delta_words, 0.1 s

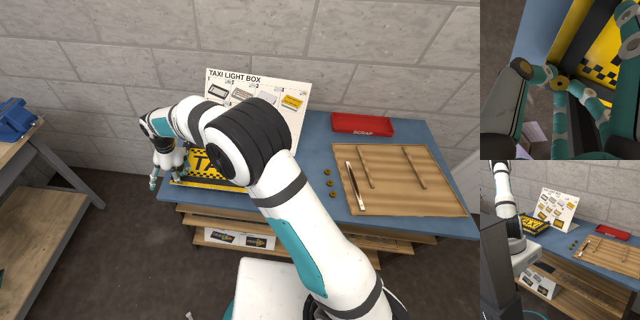R -229 709 469, 1 100 0, 83 0 -56, 20, tips 0 -18 146, 89 -29 145, 11 15 146, -11 15 146, -89 -29 145. Base. Head 8 53. Camera 795, 0 80 60, 100 0 0

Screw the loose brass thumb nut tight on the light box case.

R up 2 ccw 2 close 15t500506497i500500500m497496498r502495498l500500500 B500500500 E500500
